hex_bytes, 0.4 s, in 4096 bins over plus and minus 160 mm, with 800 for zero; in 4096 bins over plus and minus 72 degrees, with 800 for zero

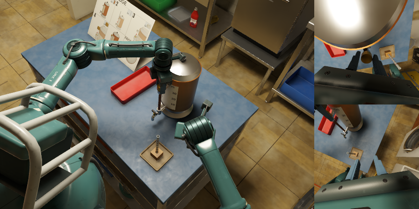R 139 782 428, 8 90 42, 98 0 -19, 40. L 43 870 700, -1 100 0, 30 0 -95, 37. Base. Camera 1120, 3 82 58, 100 -3 0

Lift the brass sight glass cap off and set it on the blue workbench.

800800800800800800A2E800800800802801830CD3800800800
